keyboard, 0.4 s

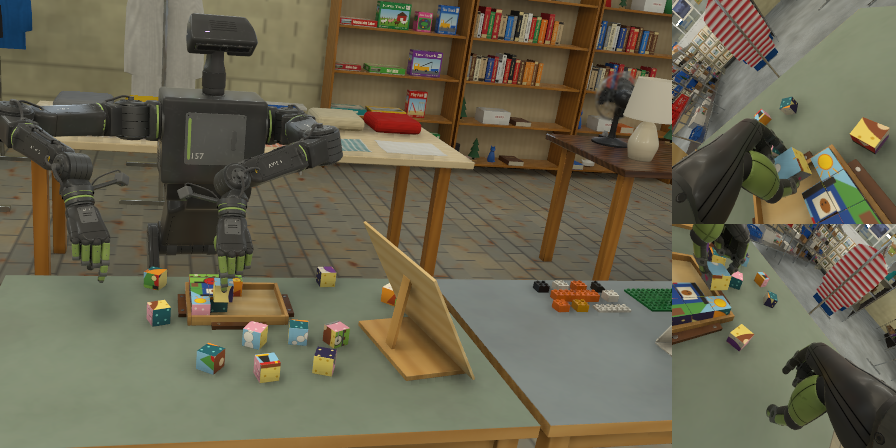R -440 639 1397, -1 100 -1, 59 0 -81, 33, tips 15 14 125, 15 80 125, 6 43 74, -10 40 66, -21 39 59. L -173 644 1415, 0 100 0, -22 0 98, 22, tips 15 -20 124, 15 -71 126, 7 -43 69, -10 -41 61, -22 -40 56. Base. Camera 742, 4 33 94, 99 -11 0

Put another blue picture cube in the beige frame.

R> r1 w1 L> d2 f1 w1 x14
